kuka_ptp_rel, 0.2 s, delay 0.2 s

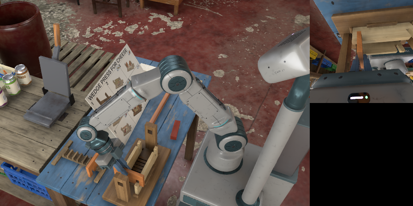R joints -26 31 8 99 14 81 27, 373 275 937, -58 -1 -82, 3 -100 0, 11. Torso joints 458. Base. Camera 24 761 1888, 30 -64 -71, -91 -42 0

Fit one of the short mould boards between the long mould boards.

PTP_REL {A1 0.04, A2 0.75, A3 -0.03, A4 0.29, A5 -0.06, A6 -0.97, A7 -0.30}
GRIP(0.0)
